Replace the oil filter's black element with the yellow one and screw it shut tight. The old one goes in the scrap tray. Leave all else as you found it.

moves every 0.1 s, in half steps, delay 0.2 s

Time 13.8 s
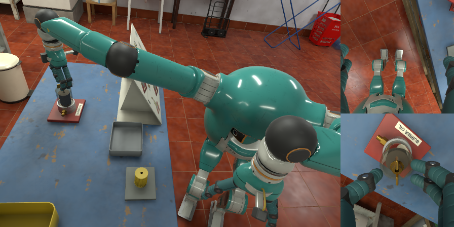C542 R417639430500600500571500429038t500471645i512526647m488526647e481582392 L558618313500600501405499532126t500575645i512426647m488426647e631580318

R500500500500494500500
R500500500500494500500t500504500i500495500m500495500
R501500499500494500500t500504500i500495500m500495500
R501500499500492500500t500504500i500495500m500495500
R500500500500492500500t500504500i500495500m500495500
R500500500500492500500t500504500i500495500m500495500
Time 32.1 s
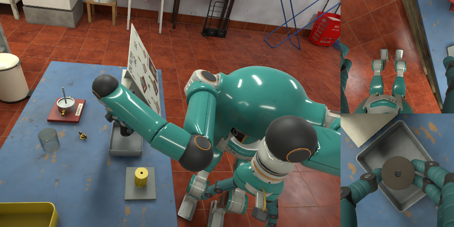C542 R483655399519593532586500450034t500474645i512526647m488525646e535614343 L558618313500600501405499532126t500575645i512426647m488426647e631580318

R500526500
R500512500
hold
hold
Rt500507498i500494499m500495499
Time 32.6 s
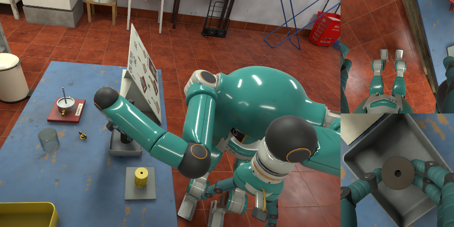C542 R483664400519593532586500450034t500474645i512526647m488525646e535620342 L558618313500600501405499532126t500575645i512426647m488426647e631580318

R500498500t500501500i500499500m500499500
Rt500498500i500501500m500501500
Rt500498500i500503500m500503500
Rt500497500i500504500m500504500
R501496499t500493500i500508500m500508500
R500478500t500487500i500513500m500513500
R501458499
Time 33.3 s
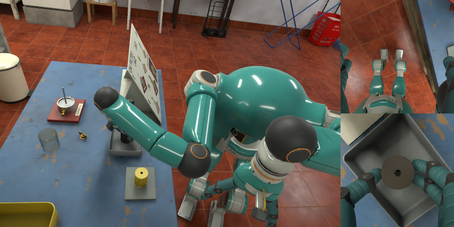C542 R483664400519593532586500450040t500471646i512529647m488528647e535620342 L558618313500600501405499532126t500575645i512426647m488426647e631580318

R506442486497496503500
R515440469494490503500e535454496
R527460444489482505500e561462497
R535484421483474508500m500501500e585476499
R539498410480470508500
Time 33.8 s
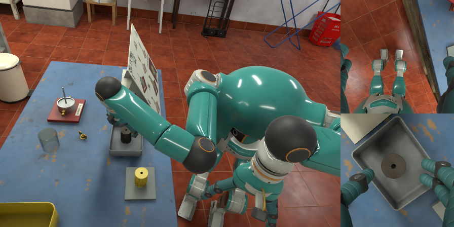C542 R484654397517594531588500452065t500459646i512541647m488540647e539612342 L558618313500600501405499532126t500575645i512426647m488426647e631580318

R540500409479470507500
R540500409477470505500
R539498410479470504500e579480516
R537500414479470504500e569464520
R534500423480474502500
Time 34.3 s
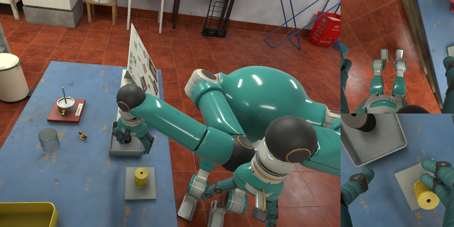C542 R495651373503599516598500478066t500458646i512541647m488541647e563609343 L558618313500600501405499532126t500575645i512426647m488426647e631580318

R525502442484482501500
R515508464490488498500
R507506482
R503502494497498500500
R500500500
